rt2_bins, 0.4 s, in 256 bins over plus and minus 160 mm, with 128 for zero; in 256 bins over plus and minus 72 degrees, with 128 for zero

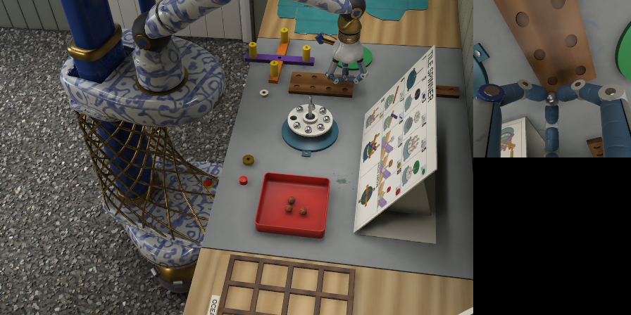R 560 219 51, 0 -1 -100, 60 80 -1, 15, tips 0 -16 132, 13 7 132, -14 8 132. Base. Camera 983 -1106 1228, -36 58 -73, 89 46 -7

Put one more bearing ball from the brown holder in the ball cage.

0 125 121 197 128 126 128 255 128 128 128 128 128 128 128 128 128 128 128 128
